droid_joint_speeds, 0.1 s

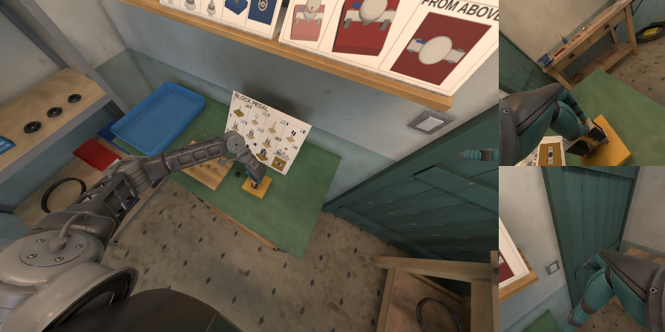R joints 113 61 -84 121 -115 98 -55, 539 -257 612, 49 29 -82, 50 -87 0, 96, tips 15 -12 123, 21 106 124, 4 106 125, -13 107 122. L joints 32 42 -49 94 85 -68 -66, 463 151 142, 1 -3 -100, 9 100 -3, 0, tips 15 -36 124, 17 -57 125, 6 -45 62, -10 -43 56. Torso joints 522. Base. Head 31 64. Camera 213 32 845, 38 22 -90, 51 -86 0

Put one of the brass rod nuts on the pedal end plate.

[0.00, -0.01, 0.00, 0.00, 0.00, 0.00, 0.01, 0.00, 0.000, 0.000, 0.000, 0.000, 0.000, 0.000, 0.000, 0.000, 0.000, 0.000, 0.000, 0.000, 0.59, -0.48, -0.38, -0.76, 0.20, -1.22, -1.79, 1.00, 0.000, 0.000, 0.000, 0.000, 0.000, 0.000, 0.000, 0.000, 0.000, 0.000, 0.000, 0.000, 0.000, 0.000, 0.000, 0.00, 0.00, 0.00]
